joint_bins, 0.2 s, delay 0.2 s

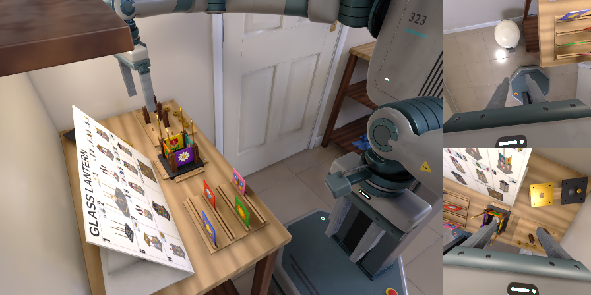R joints 81 60 -76 88 86 -96 13, 628 -465 215, 0 2 -100, 25 -97 -2, 111. L joints 88 38 -94 138 85 -88 103, 407 140 178, 0 0 -100, 6 -100 0, 46. Torso joints 756. Base. Camera 719 265 630, -33 -67 -66, -90 45 -1

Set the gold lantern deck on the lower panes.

122 116 127 92 124 139 92 221 128 128 128 128 128 128 128 91 128 128 128 128
